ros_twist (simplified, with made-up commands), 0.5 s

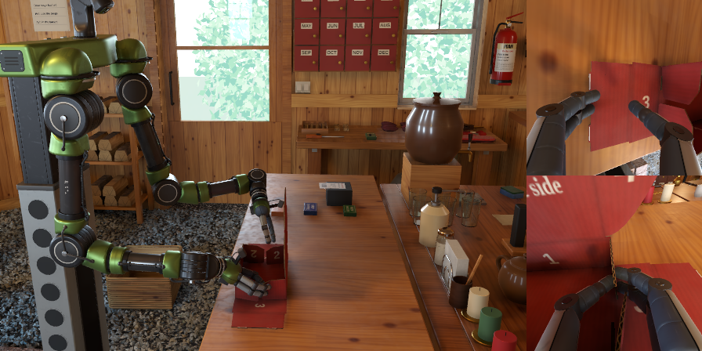R 560 -124 862, 88 7 -48, 8 -100 0, 0, tips 0 -6 143, 12 8 146, -12 8 147. L 537 238 854, 28 -38 -88, -2 -92 40, 43, tips 0 29 146, 12 -28 146, -12 -35 148. Base. Camera 715 -1503 1650, -11 95 -30, 99 11 -1

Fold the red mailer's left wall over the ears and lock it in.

right_twist: {linear: {x: 0.000, y: 0.000, z: 0.000}, angular: {x: 0.00, y: 0.00, z: 0.00}}
right_gripper: {position: 0.000}
right_thumb: {thumb_x: 0.000, thumb_y: 0.000, thumb_z: 0.000}
right_index: {index_x: 0.000, index_y: 0.000, index_z: 0.000}
right_middle: {middle_x: 0.000, middle_y: 0.000, middle_z: 0.000}
left_twist: {linear: {x: 0.003, y: -0.026, z: 0.048}, angular: {x: 0.48, y: 0.05, z: 0.13}}
left_gripper: {position: 0.028}
left_thumb: {thumb_x: 0.000, thumb_y: 0.000, thumb_z: 0.000}
left_index: {index_x: 0.000, index_y: 0.000, index_z: 0.000}
left_middle: {middle_x: 0.000, middle_y: 0.014, middle_z: -0.002}
cmd_vel: {linear: {x: 0.000, y: 0.000}, angular: {z: 0.000}}
